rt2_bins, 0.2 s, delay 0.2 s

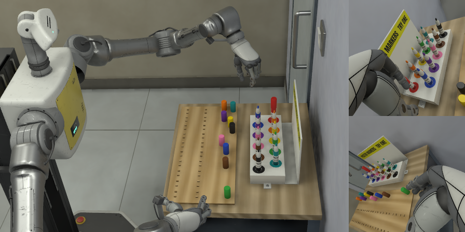R 521 -346 177, -27 91 -32, 93 16 -34, 104, tips 9 -10 133, 25 112 135, 6 113 135, -11 113 131. L 701 216 178, 3 -1 -100, -69 72 -3, 19, tips 14 -26 134, 16 -75 136, 7 -47 80, -10 -43 71. Base. Camera 708 -1314 1269, -14 77 -63, 99 10 -10

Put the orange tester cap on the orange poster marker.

0 128 128 128 128 128 128 0 128 128 128 128 128 128 128 128 128 128 128 128 105 141 106 129 129 112 210 128 128 128 128 128 128 128 128 128 128 128 128 128 128 128
